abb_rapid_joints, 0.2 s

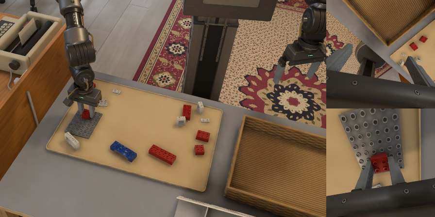R joints 91 61 -122 88 -59 2 -47, 472 -517 33, 0 0 -100, -27 -96 0, 30. L joints 138 11 -139 102 -44 39 -166, 526 162 333, 0 0 -100, 31 -95 0, 110. Torso joints 756. Camera 1373 -275 1087, -67 3 -74, -3 100 7
T_ROB_R: MoveAbsJ [91.5,60.9,-121.9,88.0,-59.2,1.8,-47.0], vmax, fine, tool0;
T_ROB_R: g_MoveTo 30.3;
T_ROB_L: MoveAbsJ [138.2,10.8,-139.3,101.7,-44.1,39.2,-166.0], vmax, fine, tool0;
T_ROB_L: g_MoveTo 110.0;
Set_torso [755.8];

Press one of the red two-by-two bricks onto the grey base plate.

T_ROB_R: MoveAbsJ [91.8,61.2,-121.8,88.8,-59.6,1.4,-46.6], vmax, fine, tool0;
T_ROB_R: g_MoveTo 44.3;
T_ROB_L: MoveAbsJ [138.3,10.9,-139.3,101.9,-44.1,39.2,-166.0], vmax, fine, tool0;
